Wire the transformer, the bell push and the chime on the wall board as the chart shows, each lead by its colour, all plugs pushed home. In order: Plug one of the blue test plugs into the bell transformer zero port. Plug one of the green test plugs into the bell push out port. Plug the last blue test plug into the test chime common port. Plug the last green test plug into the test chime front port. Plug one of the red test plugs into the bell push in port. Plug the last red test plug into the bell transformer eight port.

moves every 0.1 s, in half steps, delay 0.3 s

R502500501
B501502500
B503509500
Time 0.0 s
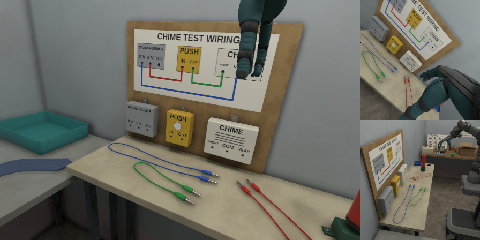C519 R524500312500600500544500590081t513490603i518589604m503590605e526487218

B506518501
R499500504 B509528502
B512537502
B515546502
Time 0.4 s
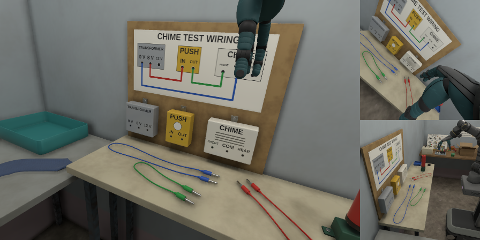C519 R523499313500600500544500590081t513490603i518589604m503590605e525487219

B517553502
B519559503
B521564503
B522568504
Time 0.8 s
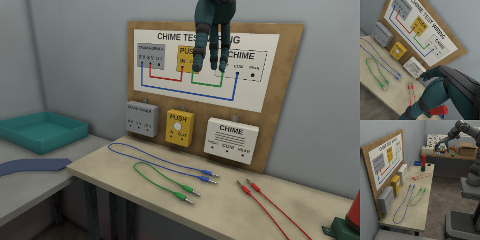C519 R511499325500600500543500590081t513490603i518589604m503590605e515487229

B523570504
B523572504
B523572503
B522570503
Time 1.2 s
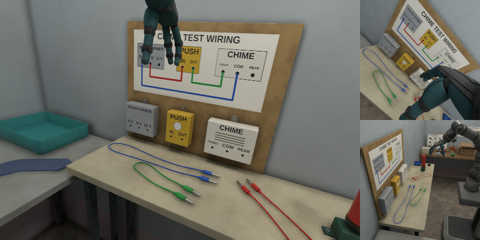C519 R490500344500600500542500591081t513490603i518589604m503590605e496487247

B522567503
B521563503
B519558503
B516551503
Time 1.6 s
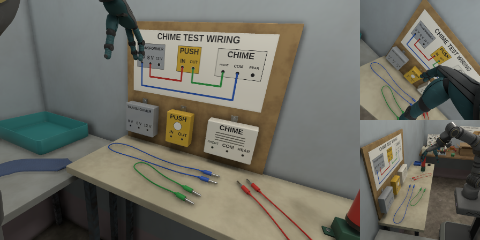C519 R467500364500600500542500591081t513490603i518589604m503590605e473487267

B514543502
B512535502
B509526501
B505517501
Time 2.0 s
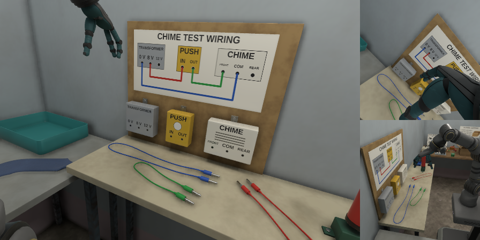C519 R448500380500600500541500591081t513490603i518589604m503590605e455487284

hold
B501502500
B501501500
B501502500
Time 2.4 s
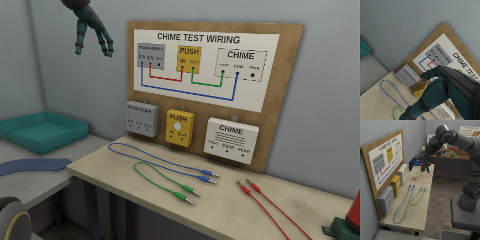C519 R440500387500600500541500591081t513490603i518589604m503590605e446487292

B501503500
B501504500
B502506501
B502506501
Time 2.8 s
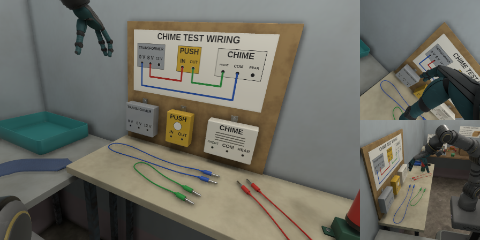C519 R440500388500600500541500591081t513490603i518589604m503590605e445487293

B502507501
B502507500
B503508500
B503509500
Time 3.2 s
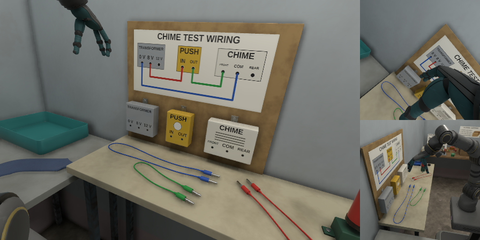C519 R438500389500600500540500591081t513490603i518589604m503590605e444487294

B503510501
B503510501
B503510500
B503510500
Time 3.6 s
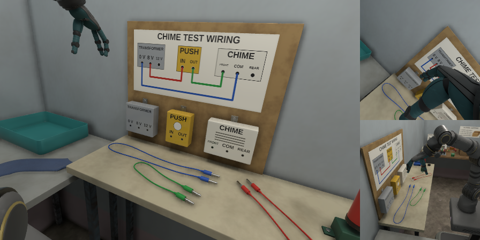C519 R436500391500600500540500591081t513490603i518589604m503590605e441487297

B504511500
B504511501
B504512501
B503511501
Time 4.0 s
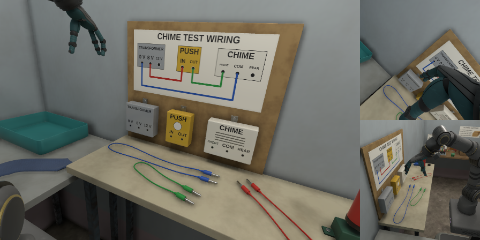C519 R432500394500600500540500592081t513490603i518589604m503590605e438487299

B504511500
B504511500
B504511501
B503510501
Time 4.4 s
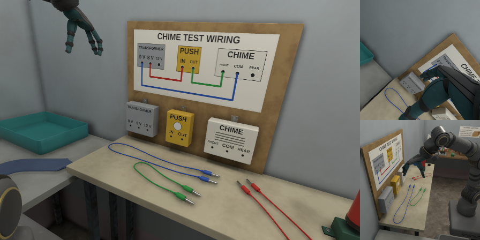C519 R428500397500600500540500592081t513490603i518589604m503590605e434487303

B503510501
B503509500
B503509500
B502508500
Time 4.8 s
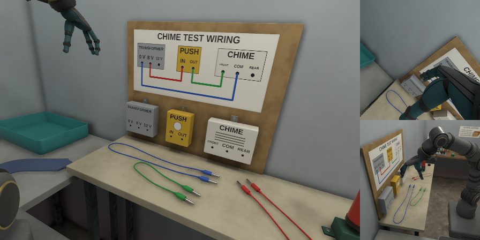C519 R425500400500600500540500592081t513490603i518589604m503590605e431487306

B502508501
B502507501
B502506500
B502505500
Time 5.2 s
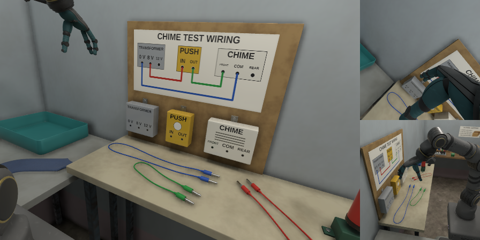C519 R422500403500600500540500592081t513490603i518589604m503590605e428487308

B502504500
B501503500
hold
B500501500
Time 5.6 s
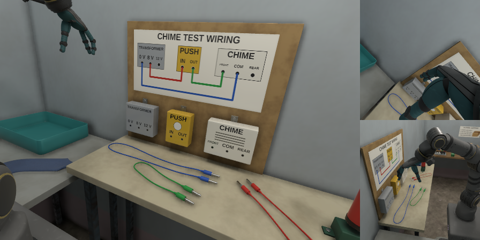C519 R420500404500600500540500592081t513490603i518589604m503590605e426487310

hold
hold
hold
hold
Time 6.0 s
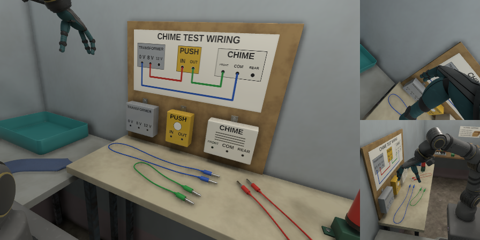C519 R420499405500600500540500592081t513490603i518589604m503590605e426487310

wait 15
R521512498t500505501i500495501m500495500
R543528493t500510501i500490501m500489500
R574548487t500511501i500487501m500488500
R594562484t500513500i500488500m500488500
R609574482t500511500i500489500m500488500
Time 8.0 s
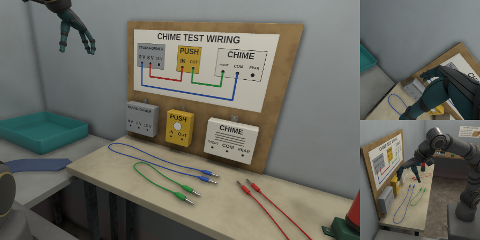C519 R420500405500600500540500592081t513491604i518588605m503589605e426487310

R617580483t500511500i500489500m500488500
R619582481t500513500i500489500m500488500
R622582480500498500500t500512500i500489500m500488500
R620580479t500509500i500494500m500495500
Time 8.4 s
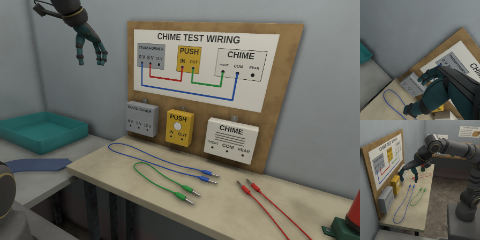C519 R433509402500600500540500592055t513505605i518572606m503574605e429487303

R620582479t500503500i500496500m500496500
R620582479t500501499i500497499
R622582480t501509498i500492498m500495499
R621582482t500502500i500498500m500499500
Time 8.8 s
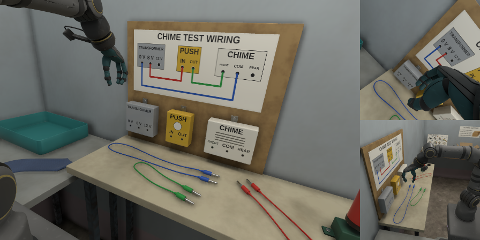C519 R453523399500600500539500592029t513518605i518560606m503560605e431487298

R621582482t500508498i500496499m500498499
R619582481t499497501i500504501m500501500
R620580479
R620580479t500495501
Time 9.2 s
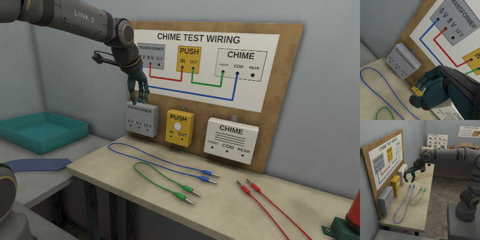C519 R472536396500600500539500592019t513524604i518554604m504557605e432487300

R622580480
R621582482501498498500
R621582482
R621582482
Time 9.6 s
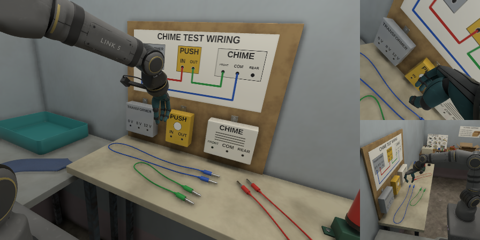C519 R492550392499600500539500592023t512522604i518558605m503558605e433488311

R619582481e576556579
R615580480e581562568
R609576482
R594564484
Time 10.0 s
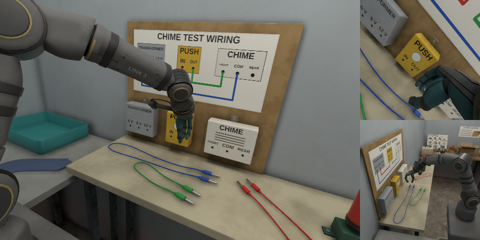C519 R512563389500600499538501592025t513520604i518558605m503558605e440493327

R576552488
R548532492
hold
hold
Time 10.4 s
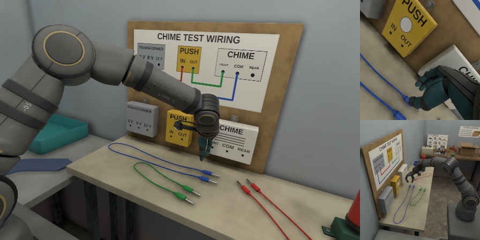C519 R530576386500600500538500593025t513520604i518558605m503558605e453503337

R500500500500500500500
hold
hold
R486530505
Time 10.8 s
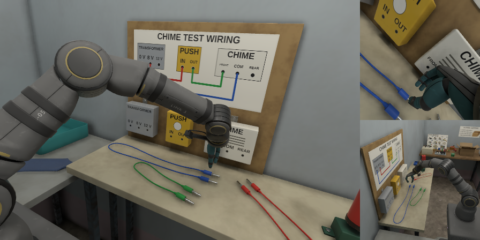C519 R536580385500600500538500592025t513520604i518558605m503558605e458508338

R476556512
R472564513
R478548511500502500500
R488530505
R495520503
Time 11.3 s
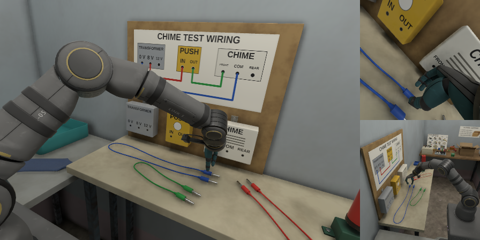C519 R534585386500600500538500593025t513520604i518558605m503558605e458508339

hold
hold
hold
Rt500505500i500494500m500495500
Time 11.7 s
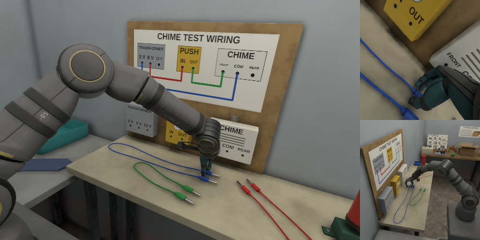C519 R532591387500600500539500592025t513520604i518558605m503558605e458509340

Rt500511500i500490500m500490500
Rt500505499i500496499m500499500
Rt501510497i500491497m500498499
Rt501513495i499489496m500496498
Rt501512497
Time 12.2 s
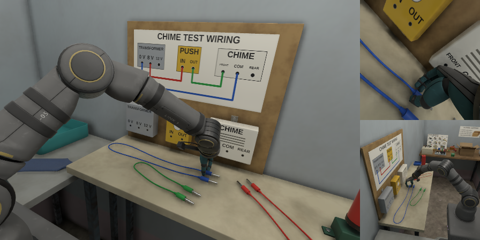C519 R532590388500600501539499592015t513526604i518554606m503552605e458509340

R499498498500498500500i500493498
R495490495499494502500
R486480492498488501500
R475468493498482501500t501510497
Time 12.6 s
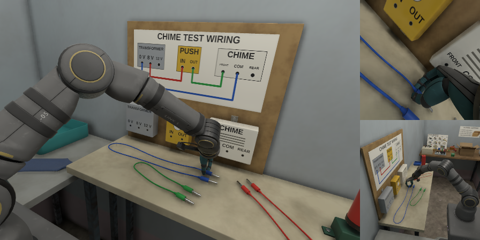C519 R532591387500600500539500592008t513530603i517549604m503551604e458509340

R457460497498474501500
R441458502496466501500
R427460509496458501500
R419464517494454500500
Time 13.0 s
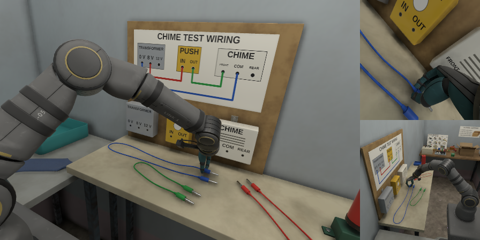C519 R529588386499600499532501595007t513530604i518549604m503552605e457507339

R414470520495452503500
R409472522493450502500e466480495
R408476524493452502500
R406478526494452500500
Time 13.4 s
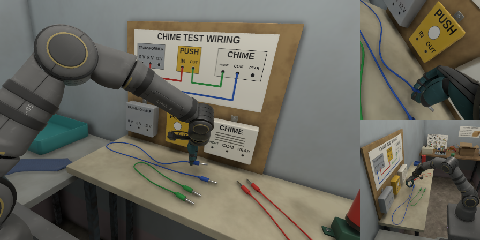C519 R517581388500600497510503599007t513530604i518549604m503552605e453502335

R407480528494452500500
R407482528496450501500
R409484529494450500500
R409486529494452498500
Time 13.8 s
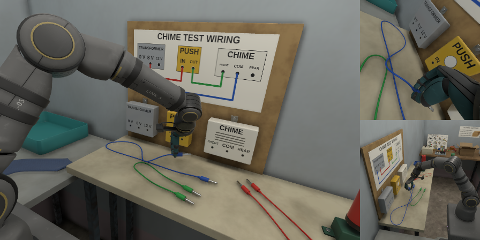C519 R502577392501600493482507598007t513531604i518549604m503552605e447499334

R409486529494452498500
R408488531496452499500
R410488531496452499500
R412492534497452497500
